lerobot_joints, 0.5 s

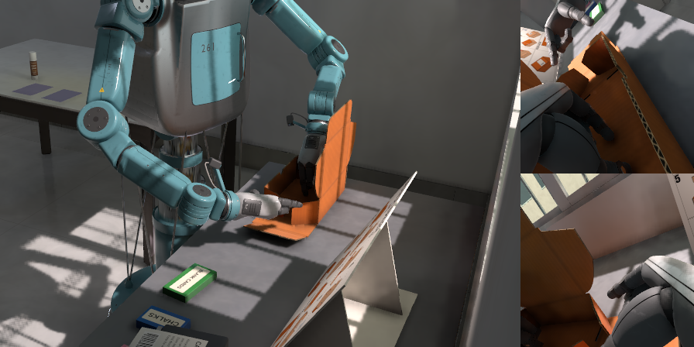R joints 23 38 -29 68 128 -53 -23, 474 -192 78, -20 92 -33, 98 21 0, 64, tips 15 -9 124, 15 97 126, 6 44 74. L joints 51 28 -79 94 47 -43 -2, 429 12 19, 8 0 -100, -37 93 -3, 18, tips 15 -24 125, 15 -69 125, 6 -44 74. Torso joints 342. Base. Camera 1202 -1305 763, -52 74 -42, 80 59 5
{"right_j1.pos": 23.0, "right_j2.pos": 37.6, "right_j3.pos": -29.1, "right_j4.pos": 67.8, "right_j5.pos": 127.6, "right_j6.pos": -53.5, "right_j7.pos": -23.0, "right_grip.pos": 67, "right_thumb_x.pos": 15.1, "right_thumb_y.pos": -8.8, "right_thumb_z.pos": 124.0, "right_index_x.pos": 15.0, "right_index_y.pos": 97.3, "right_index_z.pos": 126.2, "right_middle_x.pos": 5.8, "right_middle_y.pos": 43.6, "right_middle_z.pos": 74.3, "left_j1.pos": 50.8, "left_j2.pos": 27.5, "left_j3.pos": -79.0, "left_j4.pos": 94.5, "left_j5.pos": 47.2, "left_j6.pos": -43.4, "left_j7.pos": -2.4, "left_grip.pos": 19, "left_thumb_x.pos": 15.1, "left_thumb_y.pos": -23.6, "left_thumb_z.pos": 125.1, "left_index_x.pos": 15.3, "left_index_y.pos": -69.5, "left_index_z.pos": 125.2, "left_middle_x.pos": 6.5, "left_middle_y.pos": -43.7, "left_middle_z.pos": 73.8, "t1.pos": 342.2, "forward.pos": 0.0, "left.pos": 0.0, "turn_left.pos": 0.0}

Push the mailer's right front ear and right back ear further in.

{"right_j1.pos": 24.2, "right_j2.pos": 36.9, "right_j3.pos": -33.8, "right_j4.pos": 70.9, "right_j5.pos": 119.6, "right_j6.pos": -45.7, "right_j7.pos": -20.7, "right_grip.pos": 34, "right_thumb_x.pos": 15.2, "right_thumb_y.pos": 16.0, "right_thumb_z.pos": 124.3, "right_index_x.pos": 15.1, "right_index_y.pos": 78.5, "right_index_z.pos": 125.4, "right_middle_x.pos": 5.9, "right_middle_y.pos": 43.6, "right_middle_z.pos": 74.0, "left_j1.pos": 49.9, "left_j2.pos": 27.5, "left_j3.pos": -79.4, "left_j4.pos": 93.2, "left_j5.pos": 47.3, "left_j6.pos": -41.4, "left_j7.pos": -3.3, "left_grip.pos": 15, "left_thumb_x.pos": 17.1, "left_thumb_y.pos": -27.6, "left_thumb_z.pos": 124.1, "left_index_x.pos": 15.2, "left_index_y.pos": -69.2, "left_index_z.pos": 125.9, "left_middle_x.pos": 6.4, "left_middle_y.pos": -43.2, "left_middle_z.pos": 73.3, "t1.pos": 341.7, "forward.pos": 0.0, "left.pos": -0.1, "turn_left.pos": 0.0}
